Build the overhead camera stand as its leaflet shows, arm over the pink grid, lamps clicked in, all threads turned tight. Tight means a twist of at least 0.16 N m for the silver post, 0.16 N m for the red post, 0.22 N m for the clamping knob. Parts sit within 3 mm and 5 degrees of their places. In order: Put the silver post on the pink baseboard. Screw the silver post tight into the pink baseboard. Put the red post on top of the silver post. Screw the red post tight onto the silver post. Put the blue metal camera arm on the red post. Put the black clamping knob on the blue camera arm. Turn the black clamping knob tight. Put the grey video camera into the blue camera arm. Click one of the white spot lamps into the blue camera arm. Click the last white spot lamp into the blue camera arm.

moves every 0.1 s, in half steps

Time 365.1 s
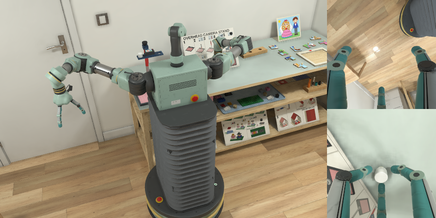C536 R579796758500600499443500418049t500467646i529516647m472517646e611715699 L355740574500600500596500527142t500582647i571459647m429459647e369697640

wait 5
Rt500504500i496498500m504498500
hold
Rt500504500i496498500m504498500
Rt500504500i496498500m504497500
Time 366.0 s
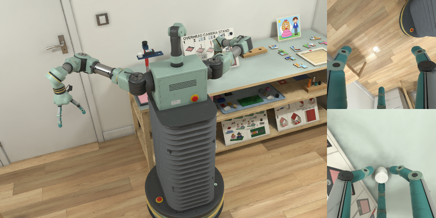C536 R579796758500600500443500418042t500471646i525515646m475515646e611715699 L355740574500600500596500527142t500582647i571459647m429459647e369697640

Rt500504500i496498500m504497500
Rt500504500i496498500
Rt500504500i496497500m504498500
Rt500504500i496497500m504498500
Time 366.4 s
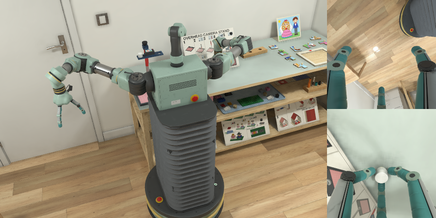C536 R579796758500600500443500418032t500476646i521512647m479512646e611715699 L355740574500600500596500527142t500582647i571459647m429459647e369697640

Rt500504500i496497500m504498500
Rt500504500i496498500m504498500
Rt500499500i499500500m504498500
Rt500503499i495497498m504498498
Rt500512494i484490491m515491491
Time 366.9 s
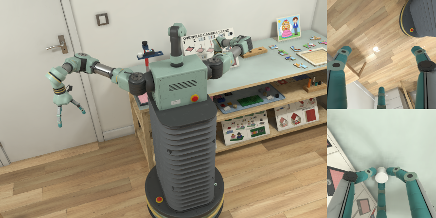C536 R579796758500600500443500418027t500478647i519511647m482510647e611715699 L355740574500600500596500527142t500582647i571459647m429459647e369697640

Rt500518491i477487486m521488487
R499490498i478488487
R499474498m519489489
R496452495500496500500t500516493
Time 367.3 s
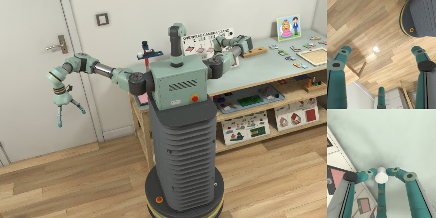C536 R579794758500600500443500418023t500480645i517510646m484510646e611714699 L355740574500600500596500527142t500582647i571459647m429459647e369697640

R484428491500486500500m519488489
R462410481500474500500
R430402469500464500500
R404402459500458500500
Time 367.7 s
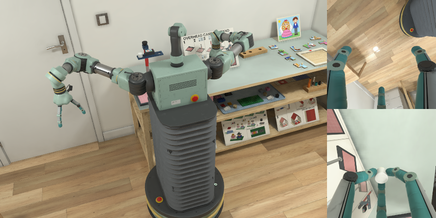C536 R573780755500600500454500411023t500480646i517510646m484510646e612707698 L355740574500600500596500527142t500582647i571459647m429459647e369697640

R387406452500454500500
R383410448500454500500t500518491i477486485m522487486e455446524
R383412447500454500500t500521489i475484483m525485484e449442524
R383414447498454501500t500517492i480487487m520488488
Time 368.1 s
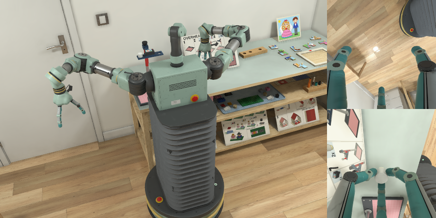C536 R552763747501600501482501402023t500480646i517510646m484509646e605697701 L355740574500600500596500527142t500582647i571459647m429459647e369697640

R383414448498454501500i479486487
R383414448498454501500t500516492i480487488m519489489
R383412448501454502500
R383412448501454502500
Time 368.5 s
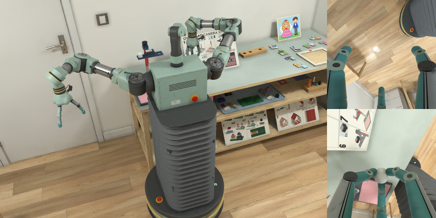C536 R530748738501600500512500401023t500480646i517509646m484510646e592686706 L354740574500600500596500527142t500582647i571459647m429459647e369697640

R383412448500454500500
R383414448498454501500
R383412448498454501500
R385414448499454503500
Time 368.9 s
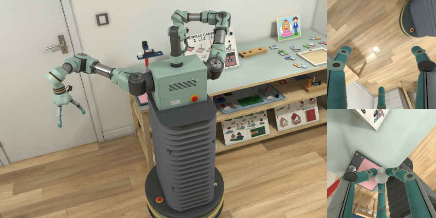C536 R507732729501600500540500408023t500480646i517509646m484510646e575675708 L354740574500600500596500527142t500582647i571459647m429459647e369697640

R385412448501454502500
R385416448501454502500
R385422448500456500500m518488489
R397444452500462500500
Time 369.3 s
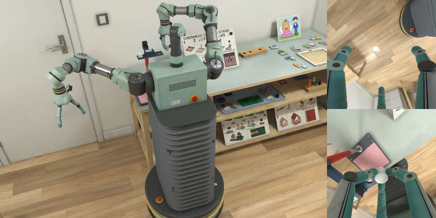C536 R486717720500600500565500424023t500480646i517509646m484510646e554665705 L354740574500600500596500527142t500582647i571459647m429459647e369697640

R428482467500476500500
R462514481
R487518494
R499508498
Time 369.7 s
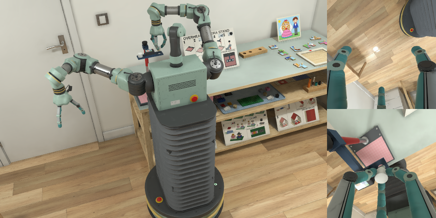C536 R475716715501600500573499431023t500480646i517509646m484509646e544664704 L354740574500600500596500527142t500582647i571459647m429459647e370697640

R504498499501500502500
hold
hold
hold
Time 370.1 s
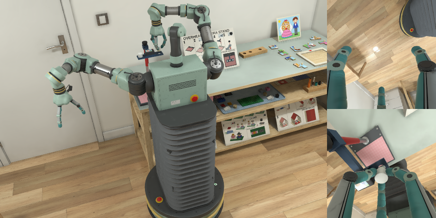C536 R475716715500600500573500431023t500480646i517509646m484509646e544664704 L354740574500600500596500527142t500582647i571459647m429459647e369697640

hold
R506500500
hold
hold
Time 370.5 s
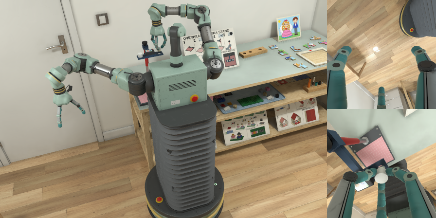C536 R475717716500600500573500431023t500480646i517509646m484509646e545664704 L354740574500600500596500527142t500582647i571459647m429459647e369697640

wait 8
R503502497
R503504497
R503506497
R503506497
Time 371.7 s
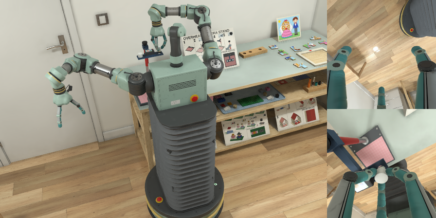C536 R475718715500600500573500431023t500480646i517509646m484509646e545665704 L354740574500600500596500527142t500582647i571459647m429459647e369697640

R503506497
R503506497
R501506497
R502506499t500517492i481487488m517487489
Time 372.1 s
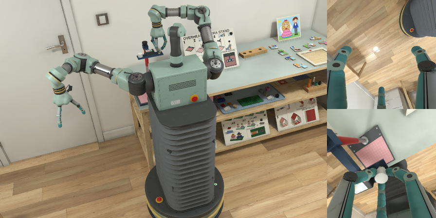C536 R475719715500600500573500431023t500480646i517509646m484509646e545666705 L354740574500600500596500527142t500582647i571459647m429459647e369697640

R502504499
R504504499
R503504497
R503504497
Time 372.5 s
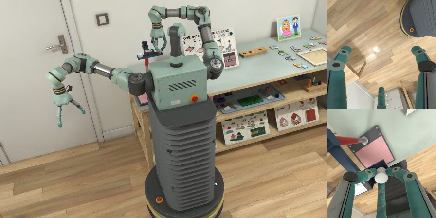C536 R475721715500600500573500431023t500479646i517509646m484509646e545667705 L354740574500600500596500527142t500582647i571459647m429459647e369697640

R504504499
R504504499
hold
R501502497
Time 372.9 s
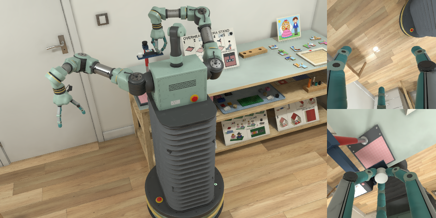C536 R476722715500600500573500431023t500479646i517509646m484509646e545667706 L354740574500600500596500527142t500582647i571459647m429459647e369697640

R502502499
R502504499
R504502499
R504502499t500518491i480486488m518487489
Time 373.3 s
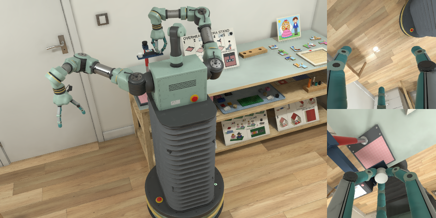C536 R476723715500600500573500431023t500479646i517509646m484509646e545668706 L354740574500600500596500527142t500582647i571459647m429459647e369697640

R502502499t500517492i481486489
R502504499
R502504499t500519491i479485487m520486488
R502498499t500522489i476483484m523485485
Rt500523487i474482482m524484483
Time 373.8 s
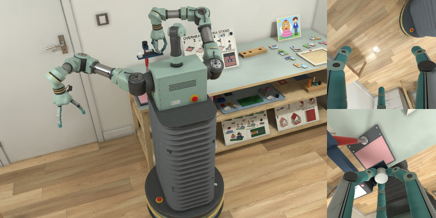C536 R476723715500600500573500431023t500480646i517509646m484509646e545668706 L354740574500600500596500527142t500582647i571459647m429459647e369697640

hold
hold
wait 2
R504500499t500519491i479485486m520486487
R504504499t500516492i481486488m517487489
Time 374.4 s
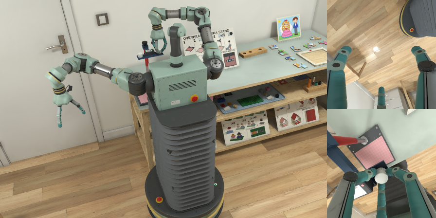C536 R475723715500600500573500431023t500480645i517509646m484509646e545668706 L354740574500600500596500527142t500582647i571459647m429459647e369697640

R504506499
R502510499t500519490i478484486m520486487
R502512499t500522489i476483484m523484485
R502514499t500524487i473482481m525483482
R502516499
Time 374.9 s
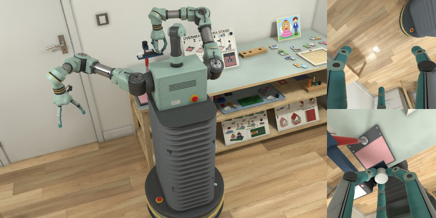C536 R476723715500600501573501431023t500480645i517509646m484509645e546668706 L355740574500600500596500527142t500582647i571459647m429459647e369697640

R502518499
R502512499m525483483
R502502499t500522489i472484481m527484482
R502496499
